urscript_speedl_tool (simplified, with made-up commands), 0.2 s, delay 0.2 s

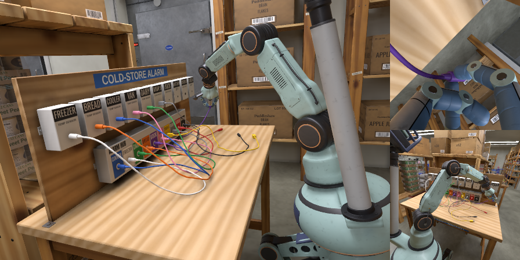R 63 243 1398, 1 81 59, 1 -59 81, 17, tips 0 28 101, 10 1 142, -12 2 143. Base. Camera 371, -2 26 97, 100 8 0

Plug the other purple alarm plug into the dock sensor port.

speedl(in_tool([0.061, -0.048, -0.200, -0.02, 0.37, -0.54]), a=5)
rq_move(251)
set_thumb([0.000, 0.000, 0.000])
set_index([0.000, 0.000, 0.000])
set_middle([0.000, 0.000, 0.000])
set_base([0.000, 0.000, 0.00])
